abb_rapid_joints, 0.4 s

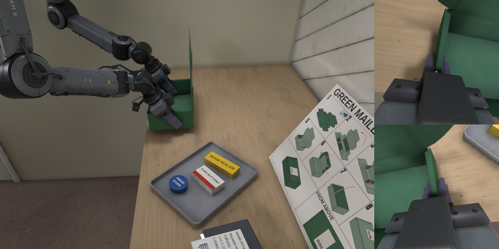R joints -6 27 -44 91 24 -49 45, 405 -215 866, 54 -12 -83, -25 -97 -2, 14. L joints 0 3 -40 77 16 -43 12, 447 22 864, 53 -14 -84, -25 -97 0, 13. Torso joints 661. Base. Camera 230 -1010 1455, 21 78 -59, 96 -28 -3
T_ROB_R: MoveAbsJ [-6.1,26.7,-43.9,91.3,23.5,-49.2,44.9], vmax, fine, tool0;
T_ROB_R: g_MoveTo 13.9;
T_ROB_L: MoveAbsJ [-0.4,3.4,-40.0,76.9,16.2,-42.8,11.6], vmax, fine, tool0;
T_ROB_L: g_MoveTo 13.3;
Set_torso [660.7];
Set_base [0.0,0.0,0.0];

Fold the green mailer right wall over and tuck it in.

T_ROB_R: MoveAbsJ [-6.5,26.8,-43.2,91.6,22.1,-48.4,45.7], vmax, fine, tool0;
T_ROB_R: g_MoveTo 34.0;
T_ROB_L: MoveAbsJ [-0.3,3.2,-40.0,76.4,15.9,-42.6,11.6], vmax, fine, tool0;
T_ROB_L: g_MoveTo 34.4;
